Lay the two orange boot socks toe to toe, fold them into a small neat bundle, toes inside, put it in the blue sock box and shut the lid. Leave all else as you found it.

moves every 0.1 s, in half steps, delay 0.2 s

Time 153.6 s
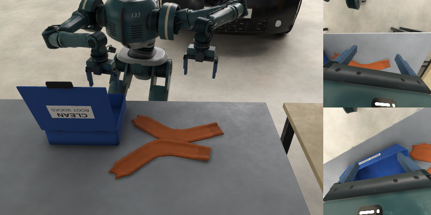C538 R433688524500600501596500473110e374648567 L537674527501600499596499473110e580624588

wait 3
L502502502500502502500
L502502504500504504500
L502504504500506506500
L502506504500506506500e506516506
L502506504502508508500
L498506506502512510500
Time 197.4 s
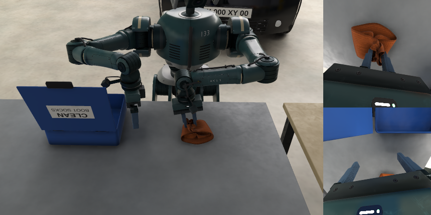C538 R471679461500600500480500598110e417638512 L525703478517598501402517496026e589645487

L476506501
L484504501
hold
L498500500
hold
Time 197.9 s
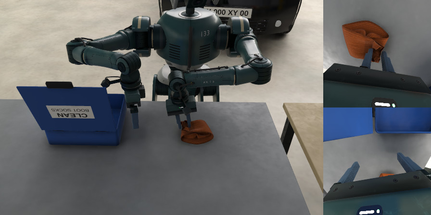C538 R471679461500600500480500598110e417638512 L519704478517598501402517496026e584646487

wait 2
L498486500
L498468500500500500505
R504500500 L502448500e502466502
R508500502 L510434502500500502505
R520500507500502500500 L532440509500500506500
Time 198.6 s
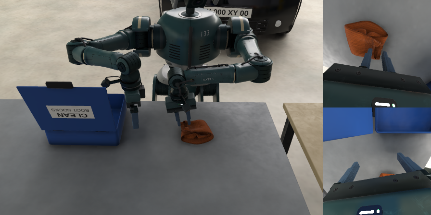C538 R471679461500600500480500598110e417638512 L519698478517598501402517496031e584642487

R534500511500504500500 L557458516500500510500
R544498512500504500500 L577472519501500514500
R551500514500504500500 L585480523499500516500
R557504516500506500500 L585486525499500516500
R565508518500506500500 L579490521500500512503e598500538
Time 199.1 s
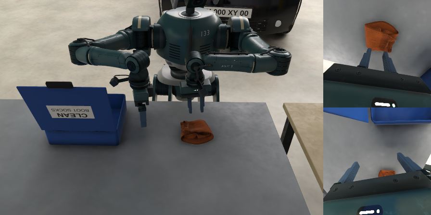C538 R480679464500600500483500599110e421637508 L535687482507600500400507496034e606639491

R575514521500506500500 L569492517502500506500e573498535
R583522525500506500500 L559492516
R589526527500506500500 L555494516
R591526525500506498500 L555496514500500500500
R589526525500506498500 L553496514
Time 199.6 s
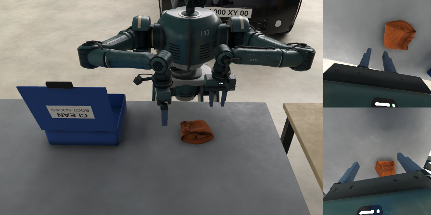C538 R501683470499600500489500599110e433637500 L553684488500600500400500497037e626640501

R589526527500506500500 L553496514
R587526527500506500500 L551494514
R581524523500506498500 L546494512
R561518516500504498500 L534498509
R538510511500504500500 L522500507
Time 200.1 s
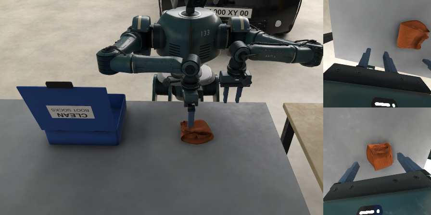C538 R525690477500600500495500600110e452640493 L568683492500600500400500496037e639641511

R516504505 L510498504
R504502502
hold
hold
R496512500500496500500
R494526498500494500500
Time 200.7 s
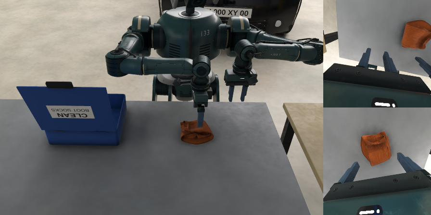C538 R530692479500600500497500600110e457640492 L570683493500600500400500496037e641641513

R492542498500492500500
R492554498500490500500
R494556500
R496552500
R500548500
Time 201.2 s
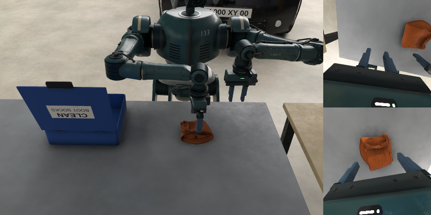C538 R529702479500600500490500600110e455646492 L570683493500600500400500496037e641641513

R500544500
R500532500
R500520500
R502510500
hold
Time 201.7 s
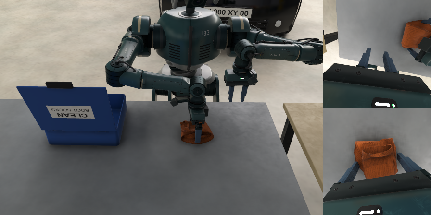C538 R528714479500600500490500600110e455652492 L570683493500600500400500496037e641641513

R500502500
hold
R500502500502498500460
R500502500502498500460
R500502502502500500460
R498502502500500500490
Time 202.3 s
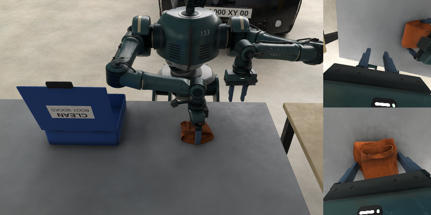C538 R529714478500600500489500599102e455652492 L570683493500600500400500496037e641641513

R498502502502500500490
R498502500502500500490
R500502500502500500490
R500502502502500500490
R500502502502500500490
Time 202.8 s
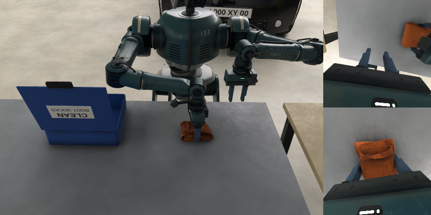C538 R528714478500600499489501599076e455652492 L570683493500600500400500496037e641641513

R498502502502500502490
R498502502500500502490
R500502502500500500490
R500502502502500500490
R500502500502500500490
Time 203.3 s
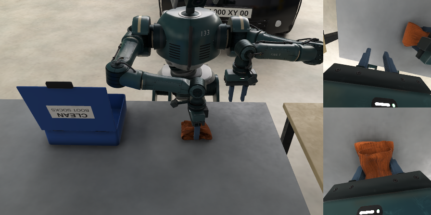C538 R529714478500600499489501599052e455652492 L570683493500600500400500496037e641641513

R500502500502500500490
R498504502502500500490
hold
R500504502500500500497
hold
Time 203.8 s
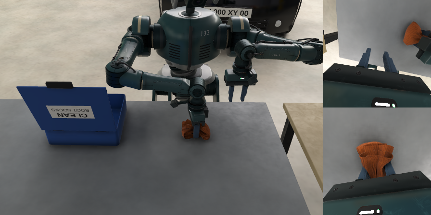C538 R529714478500600500489500599030e455652492 L570683493500600500400500496037e641641513

hold
R498496502
R496484502
R494460500
R490434500 L500500500
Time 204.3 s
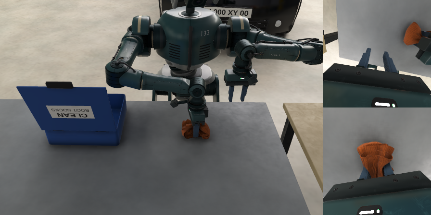C538 R528713479500600499489501599028e454651492 L570683493500600500400500496037e641641513

R488420502
R488416502
R490428502
R492452500
R494474500
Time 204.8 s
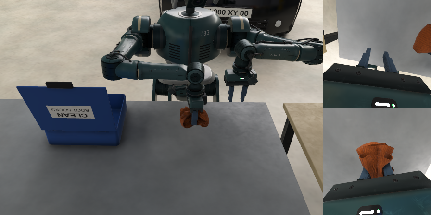C538 R526694479501600499489501599028e451641493 L570683493500600500400500496037e641641513

R498490500
hold
hold
hold
hold
R488492500500494500500
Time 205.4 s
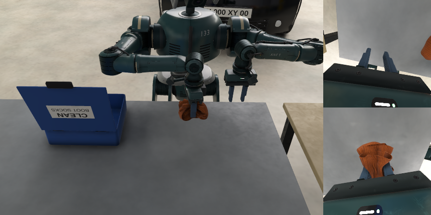C538 R525689479500600500489500599028e451639493 L570683493500600500400500496037e641641513

R472482503500488500500
R448470508500476500500
R428464511500466500500
R414470511500462502500
R404482512500460502500
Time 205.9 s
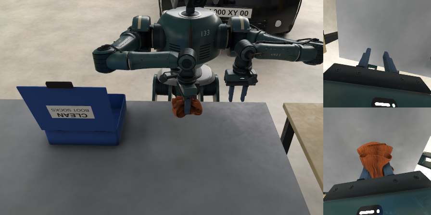C538 R514683480501600499472501596028e441637497 L570683493500600500400500496037e641641513

R400492512500462502500
R398498514500462500500
R398500514502462500500
R396502514502462502500
R398500512500462502500
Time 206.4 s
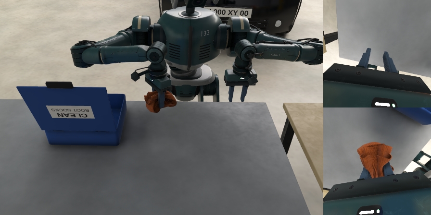C538 R487681484501600500440501580027e418640511 L570683493500600500400500496037e641641513

R398500512500462502500
R398500514500462502500
R398500514500460502500
R398500514500460502500
R398500512500462500500
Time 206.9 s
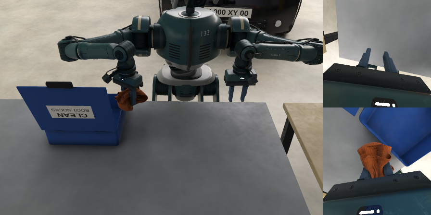C538 R459681488500600500415500553027e401644532 L570683493500600500400500496037e641641513

R398502512500462500500
R400504512500462502500
R410520511500464502500
R422540509500468502500
R438562508500472502500
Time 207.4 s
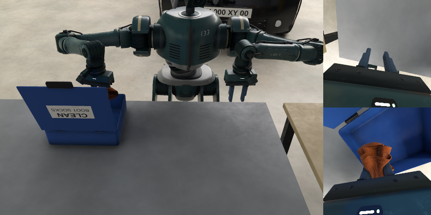C538 R432683491500600500402500521027e393646552 L570683493500600500400500496037e641641513

R454574506500478500500
R470576503500486500500
R482568501498492502500
R492562500
R498554502500498500500
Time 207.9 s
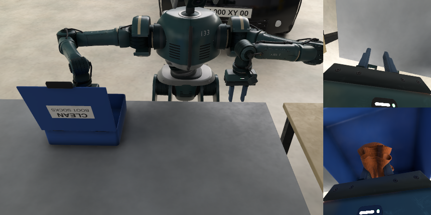C538 R420702492500600500400500503027e392648561 L570683493500600500400500496037e641641513

R500540500
R502524498
R500510500
R500502500500500500540
R500500500500500500540
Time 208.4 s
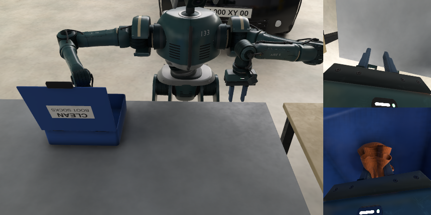C538 R420711492500600500400500502027e392649561 L570683493500600500400500496037e641641513

R500500500500500500540
R500500500500500500540
R500500500500500500540
R500500500500500500540
R500500500500500500536
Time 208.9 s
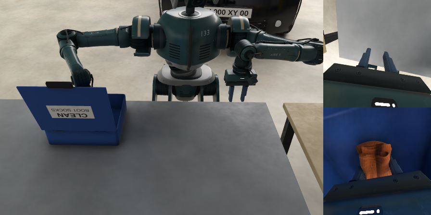C538 R420711492500600500400500502064e392649561 L570683493500600500400500496037e641641513

hold
hold
hold
hold
hold
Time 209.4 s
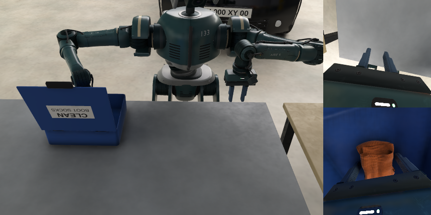C538 R420711492500600500400500502100e392649561 L570683493500600500400500496037e641641513

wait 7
R502488500
R502474500500500500504
R500454500
R498438500500500500504
R500430500
R500426500
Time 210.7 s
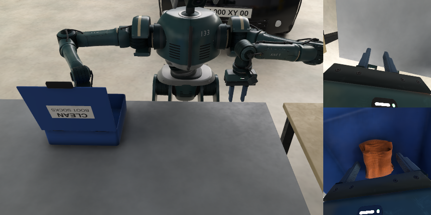C538 R420704492500600500400500502107e392648562 L570683493500600500400500496037e641641513

R500420494498502500500
R499418484494502500500
R501412468488500500500
R500408456482500501500e505482468 Le500500502
R500404450480500501500
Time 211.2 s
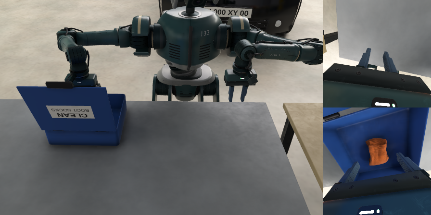C538 R420682490500600496400500503107e392647557 L570683493500600500400500496037e641641513

R498402448478500501500
R498404448478500501500
R500404448478500501500
R500402446478500501500
R498404444478500501500e520466455
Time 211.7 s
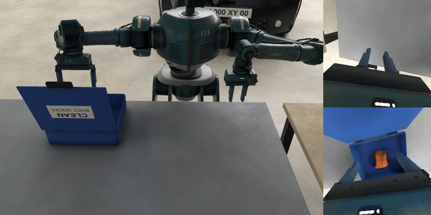C538 R420655476499597477400500503107e395641546 L570683493500600500400500496037e641641513

R498412438476500501500e522462459
R499418428474500501500
R499430420472500501500
R499442418470500501500
R498460434476500501500
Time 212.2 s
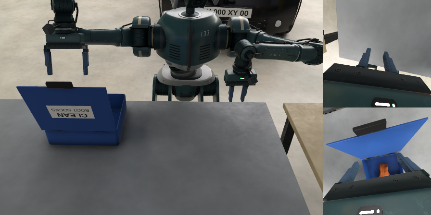C538 R420631458499590456400500502107e402631533 L570683493500600500400500496037e641642513

R498476456484500501500
R499490480
R500498494
hold
hold
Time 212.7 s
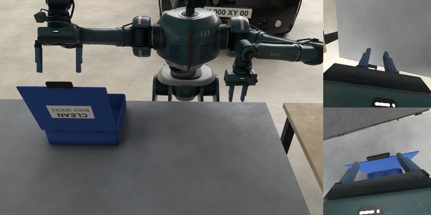C538 R419623445499582443400500502107e405629529 L570683493500600500400500496037e641642513

R500514496
R500528490
R499540482
R499544478
R499534480500502500500
R500518488
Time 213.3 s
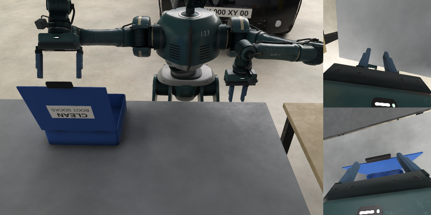C538 R419629443499582443400500502107e404633529 L570683493500600500400500496037e641642513

R500506494
hold
R500500500
R500500500500500500460
R500500500500500500460
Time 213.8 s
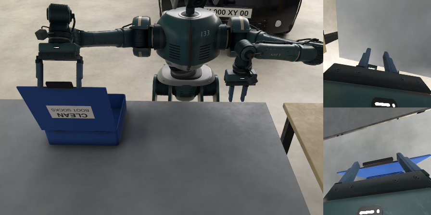C538 R419633440499582443400500503107e404634529 L570683493500600500400500496037e641642513

R500500500500500500460
R500500500500500500466
hold
hold
hold
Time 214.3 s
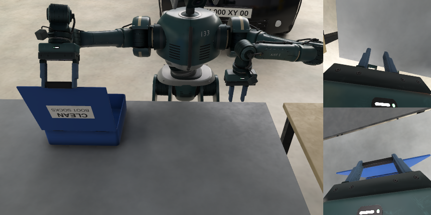C538 R419633440498582443400500503080e404634529 L570683493500600500400500496037e641642513

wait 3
R503498514
R503494532
R504490562504500500500
R505490584508500500500
R506496596
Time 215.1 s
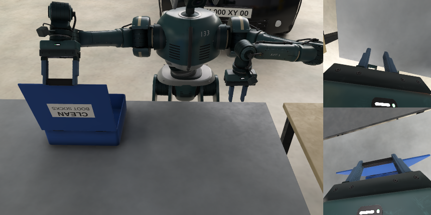C538 R419632447498582442400500503080e401635533 L570683493500600500400500496037e641642513

R504502600508500500500
R504510602
R504518602508500500500
R504526600508500500500
R504532596508500500500
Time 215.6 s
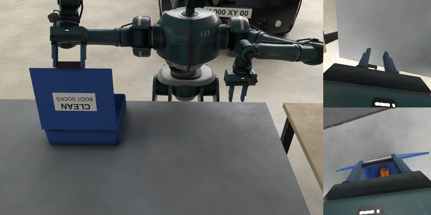C538 R420633474498583445400500503080e394639550 L570683493500600500400500496037e641642513

R503540592510500500500
R503546590512500500500
R503556586514500499500
R501562582518500499500
R501570576524498499500e508526566 Le500498500
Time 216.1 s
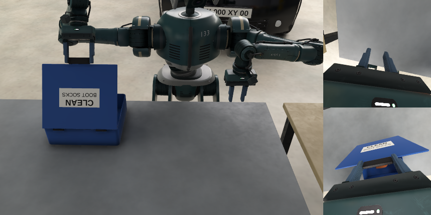C538 R421645499498587451400500503080e392646573 L570683493500600500400500496037e641642513

R501578570528500499500e510526558
R500584562530500499500
R500588556530500499500
R500592546530500499500
R499592538530500499500
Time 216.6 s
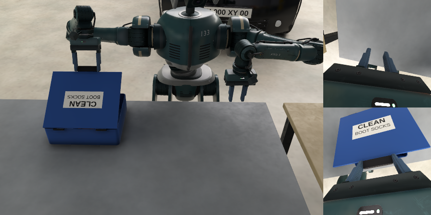C538 R421666517499596471400500503080e395652591 L570683493500600500400500496037e641641513

R499582526526500499500e507500516
R501570518524500499500
R500556510520500499500
R500548508518500499500
R498534504514500499500
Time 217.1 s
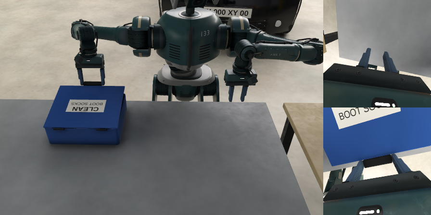C538 R422686524500600490400500503080e397652598 L570683493500600500400500496037e641641513

R498522504510500500500
hold
R498508502506500500518
hold
hold
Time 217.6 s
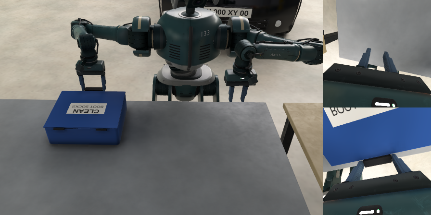C538 R422691525500600496400500503083e397651597 L571683493500600500400500496037e641641513

hold
R500496498
R500488500
R500478500502500500500
R502468492
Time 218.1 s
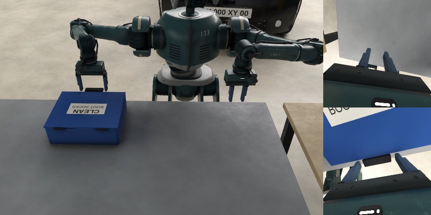C538 R421690525500600498400500503098e397651596 L570683493500600500400500496037e641641513

R501468480504500500500
R499484468
R499506464
R499524476
R500534488
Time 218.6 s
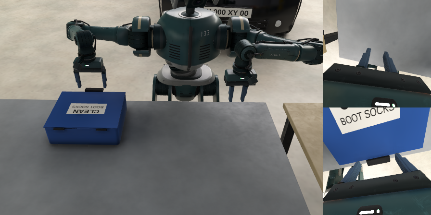C538 R421686519500600500400500503098e394649587 L570683493500600500400500496037e641641513

R500536496
R498534500
R500526502
R498532502
hold
